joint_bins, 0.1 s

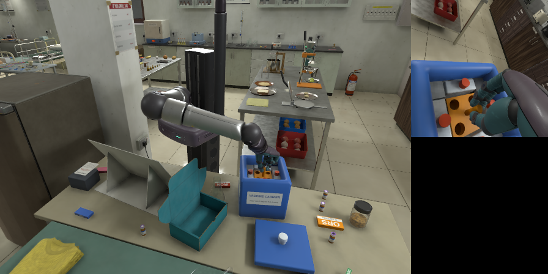R joints -34 75 76 90 -39 56 -68, 46 488 188, -2 3 -100, -99 11 2, 6, tips 15 35 124, 24 55 125, 7 56 125, -10 43 56, -22 42 51. Torso joints 649. Base. Camera 828 894 793, -64 -60 -47, -68 73 -1

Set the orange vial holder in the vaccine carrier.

128 128 128 128 128 128 128 0 128 128 128 128 128 128 128 128 128 128 128 128 128 128 128 128 128 128 128
